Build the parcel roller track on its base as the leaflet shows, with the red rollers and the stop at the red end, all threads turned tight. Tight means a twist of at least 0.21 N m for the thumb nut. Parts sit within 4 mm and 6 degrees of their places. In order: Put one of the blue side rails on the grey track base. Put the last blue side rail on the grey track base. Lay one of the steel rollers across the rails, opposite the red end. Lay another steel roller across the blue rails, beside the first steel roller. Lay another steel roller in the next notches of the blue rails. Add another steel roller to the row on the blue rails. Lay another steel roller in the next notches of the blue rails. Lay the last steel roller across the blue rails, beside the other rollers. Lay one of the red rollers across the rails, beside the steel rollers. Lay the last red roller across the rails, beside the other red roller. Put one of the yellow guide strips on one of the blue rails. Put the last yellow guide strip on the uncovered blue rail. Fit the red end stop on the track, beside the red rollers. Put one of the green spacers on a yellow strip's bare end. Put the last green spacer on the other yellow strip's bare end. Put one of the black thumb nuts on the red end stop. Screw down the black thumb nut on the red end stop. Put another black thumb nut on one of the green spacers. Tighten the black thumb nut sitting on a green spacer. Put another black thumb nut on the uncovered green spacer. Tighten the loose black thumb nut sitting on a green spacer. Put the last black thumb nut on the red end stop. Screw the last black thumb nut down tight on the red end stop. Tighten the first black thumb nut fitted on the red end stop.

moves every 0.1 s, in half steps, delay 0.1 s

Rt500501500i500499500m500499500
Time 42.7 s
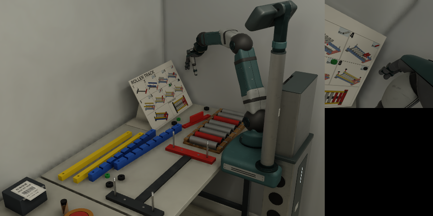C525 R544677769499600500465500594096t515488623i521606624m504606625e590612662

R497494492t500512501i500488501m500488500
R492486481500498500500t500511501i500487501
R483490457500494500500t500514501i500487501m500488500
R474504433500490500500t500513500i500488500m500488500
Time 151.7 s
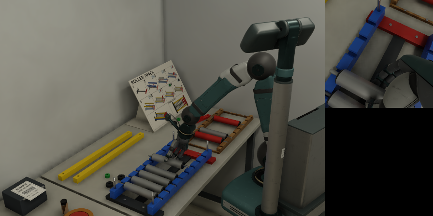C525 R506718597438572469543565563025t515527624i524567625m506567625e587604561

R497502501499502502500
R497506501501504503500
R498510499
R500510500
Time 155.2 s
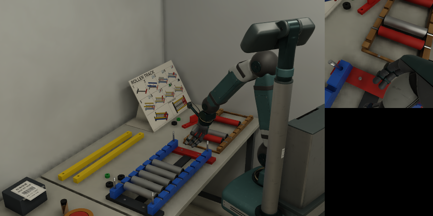C525 R533719636438577485549554568040t515520624i524574625m506574625e591604567

R566498589512502494500
R566498589510502494500
R566498589508500493500
R565498588509498491500
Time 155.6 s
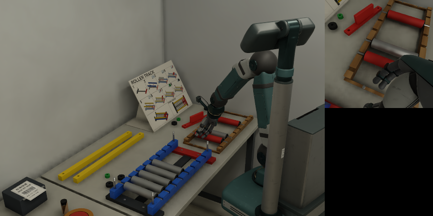C525 R547718654441580491552547571040t515520624i524574625m506574625e592606574

R564500585511498492500
R564502585511498492500
R561506582509496491500
R555512575506496492500
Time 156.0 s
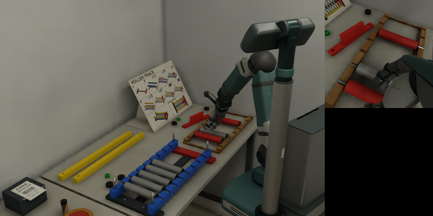C525 R560718673446584495553539575040t515520624i524574625m506574625e593609583

R542520555505496494500
R528526533504498495500
R515518516
R506506505503500499500
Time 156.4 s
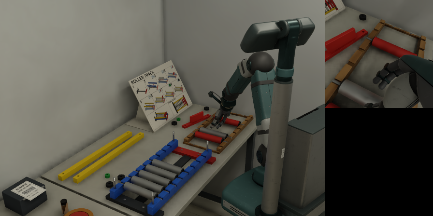C525 R568723683450586496553534578040t515520624i524574625m506574625e594613593

hold
hold
R498516495500500500500
R494532488
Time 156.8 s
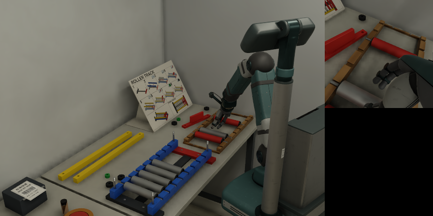C525 R568723683450586497553534578040t515520624i524574625m506574625e594613593

R493538488
R494534488
R497520492500500500500
hold
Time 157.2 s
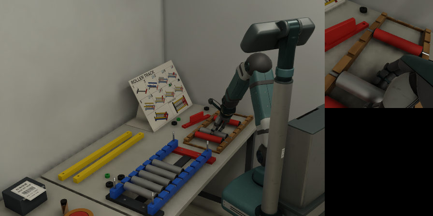C525 R567731681450586496552534578040t515520624i524574625m506574625e593615596

hold
hold
Rt500505500i500496500m500496500
hold
Ri500496500m500496500
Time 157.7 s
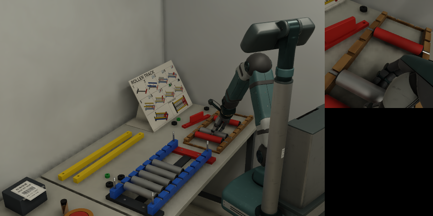C525 R567731681449586496552534578036t515522624i524573625m506572625e593615596

Rt500504500i500496500m500496500
Ri500496500m500496500
Rt500504500i500495500m500496500
Rt500505499i499498499m500498499
Rt501517495i498493498m500493497
Rt503528490i498488496m500488495
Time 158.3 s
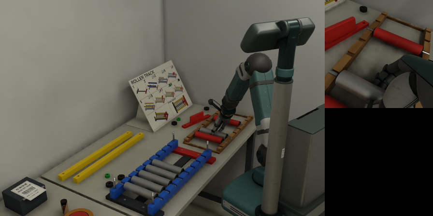C525 R567731681449586496552534578028t515525624i524568625m506568625e593615596

Rt503529489i498486496m500487495
R500488500t503529489i498484495m499485494
R500464500i498484496
R489444486499502502500
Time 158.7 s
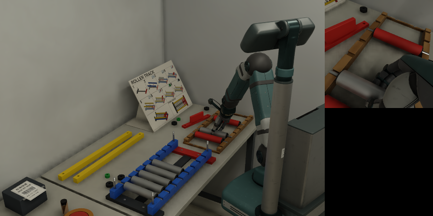C525 R567729681449586496552534578025t516528624i523568625m506568625e593615596

R472436460496504505500
R457440437495504506500
R446450426494504508500
R441460419491504509500
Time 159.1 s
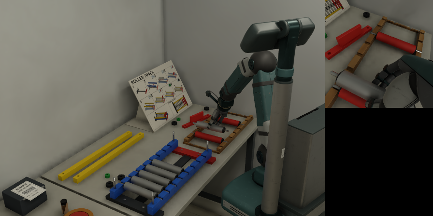C525 R560716671446584495553538576025t516528624i523568626m506568625e594609584

R436466415491504509500
R435470414491502509500
R433470413489500508500
R434470411489500508500
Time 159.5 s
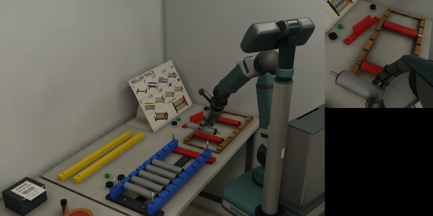C525 R547709653440580492552546572025t516528624i523568626m506568625e595604570

R434472411490500506500
R434472411488498506500
R431472412488496506500t502528490
R431478412491496505500
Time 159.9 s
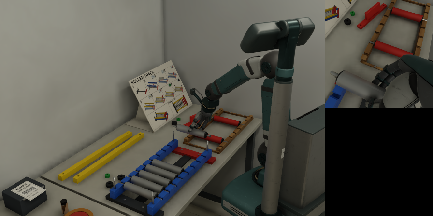C525 R533703634437576486549554568025t516528624i523568626m506568625e598602559

R433486413491496505500
R437502417490496502500
R443522424490494502500
R452542438493496501500
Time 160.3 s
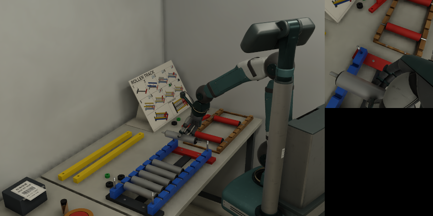C525 R520702617435573478545560566025t515528624i523568625m506568625e600602554

R466558455495498502500
R479564470497498501500
R488558483
R495542491
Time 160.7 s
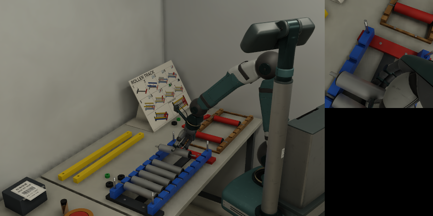C525 R514714608435572475544562565025t515528624i523568625m506568625e593603559

R499518497
R500504500500500500500
hold
hold
R498502499500504504500
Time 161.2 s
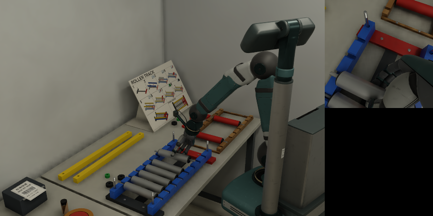C525 R513718608435572475544562565025t515528624i523568625m506568625e590603561

R499506497501508507500
R499508497
R500508500
R502510501
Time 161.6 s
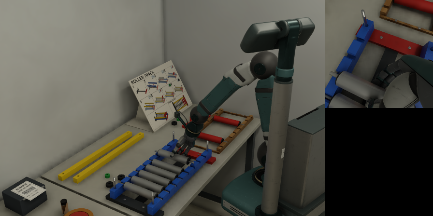C525 R513719607432570477544564564025t515528624i523568625m506568625e589604561

R503510499
R503512499
R500514500
R500516500
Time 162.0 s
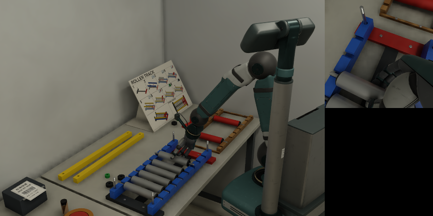C525 R513722607432570477544564564025t515528624i523568625m506568625e588604563

R500516500
R500512500
R500506500
hold
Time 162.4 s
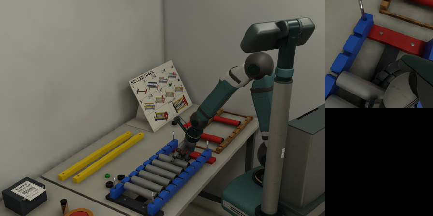C525 R513725607432570477544564564025t515528624i523568626m506568625e585605564

R500502500
hold
R500500500
R500502500t502522493i499488496m500489496
Rt500507498i500496499m500496499
Rt500499500i500501500m500501500
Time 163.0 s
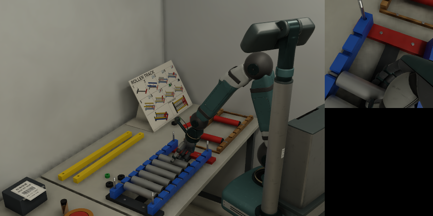C525 R513726607432570477544564564025t515527624i523568625m506568625e585605565

Rt500497500i500504500m500503500
Rt500496500i500505500m500505500
Rt500493500i500507500m500508500
Ri500504500m500504500
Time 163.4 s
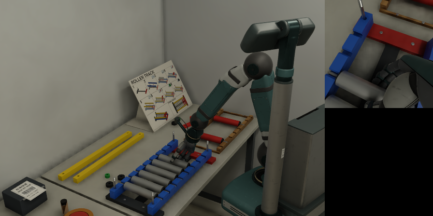C525 R513726607432570477544564564033t515523624i524572625m506572625e585605565

Rt500497500i500501500
R501496503
R509482513503500499500
R518468526
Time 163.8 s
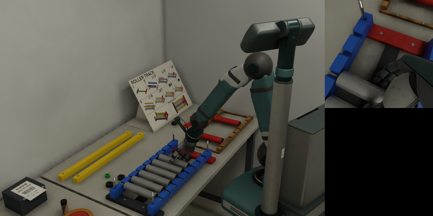C525 R513725608432570477544563564041t515519624i524574625m506575625e585605565

R534470549505502498500
R547480569506504496500
R554488578505506494500
R560492584505506494500
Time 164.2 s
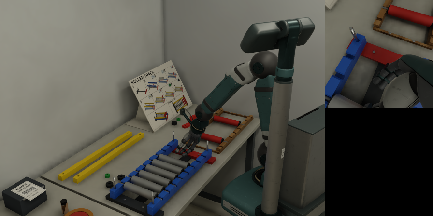C525 R521720620433572482547560565040t515519624i524574625m506575625e590604563

R562494589507506494500
R566496591505506494500
R565498592505504494500
R566500593506504492500
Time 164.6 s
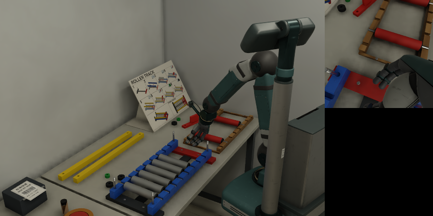C525 R534718638436576487552555565040t515519624i524574625m506575625e591604568

R566500593506504492500
R567498592506502492500
R567498592506500492500
R568498594504500491500
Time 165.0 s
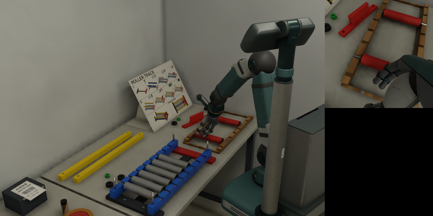C525 R548718658441580491556549567040t515519624i524574625m506575625e591606576

R566498593504498491500
R566498591504496491500
R566498591504496491500
R566498591503496493500
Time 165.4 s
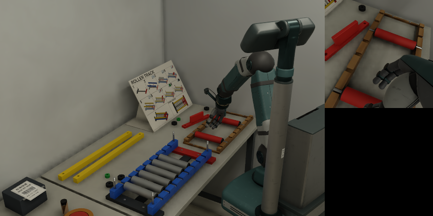C525 R562718677446584491557544569040t515519624i524574625m506575625e593610588

R566500591503494493500
R564500590504492491500
R562500589502492490500
R561502586502492492500
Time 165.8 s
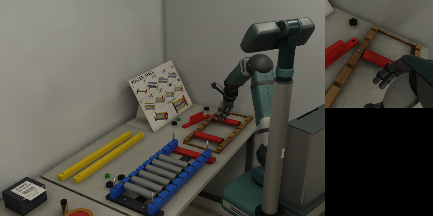C525 R576718697452587490556539573040t515519624i524574625m506575625e596617600

R558506583503490493500
R553512576503490493500
R540520556503492495500
R528526535502496496500
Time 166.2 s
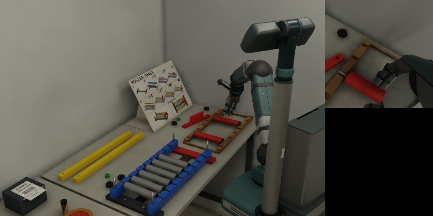C525 R588720714458590488553535577040t515519624i524574625m506575625e599628613

R513516515
R505506504
hold
hold
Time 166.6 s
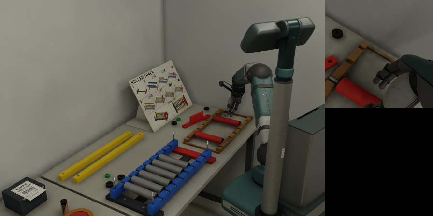C525 R590723718459591488553534578040t515519624i524574625m506575625e601632617

R498516495
R494532488
R493538488
R494534488
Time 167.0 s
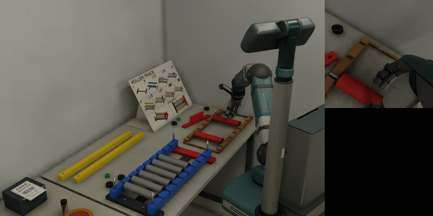C525 R590727716459590488553534578040t515519624i524574625m506575625e601633618

R496520494
hold
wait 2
R500500500t500505500i500495500m501496500
hold
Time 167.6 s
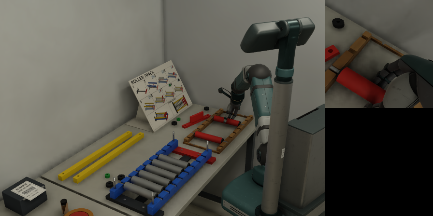C525 R589731715459590488553534578040t515519624i524574625m506575625e600633618

Rt500505500i500495500m500496500
Rt500504500i500495500m500495500
Rt500503500i500495500
Rt500499500i500500499m500495500
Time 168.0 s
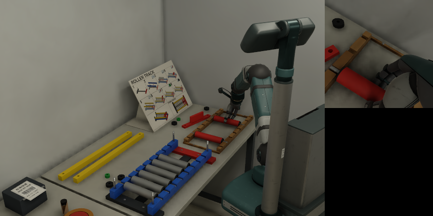C525 R589731715459590488553534578030t515524624i524569626m506570625e600633618

Rt501505499i500497499m500498499
Rt502518496i499492498m499494498
Rt503529490i498486496m499489495
Rt503530489i498485496m499487495
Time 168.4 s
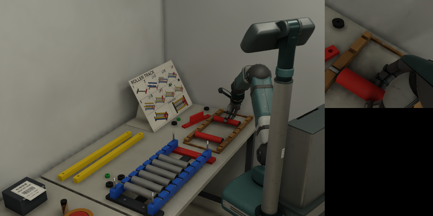C525 R589731715459590488553534578027t515525624i524567625m506568625e600633618

R500488500t503530489i498483495m500486494
R500466500t503529490m500485494
R490448484500500500500
R473440459498502504500t503529489
